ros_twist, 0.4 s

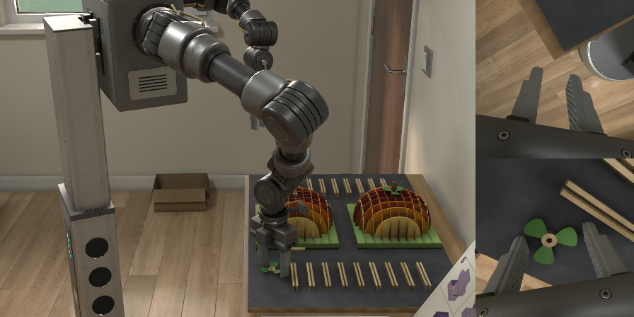R 246 -428 30, 1 0 -100, 37 -93 0, 58. L 454 115 185, 0 0 -100, -92 -40 0, 26. Base. Camera -353 -1663 888, 35 85 -39, 92 -39 -2

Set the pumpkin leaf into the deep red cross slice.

right_twist: {linear: {x: 0.001, y: 0.000, z: -0.001}, angular: {x: 0.00, y: 0.00, z: 0.00}}
right_gripper: {position: 0.052}
left_twist: {linear: {x: 0.000, y: 0.000, z: 0.000}, angular: {x: 0.00, y: 0.00, z: 0.00}}
left_gripper: {position: 0.026}
cmd_vel: {linear: {x: 0.000, y: 0.000}, angular: {z: 0.000}}
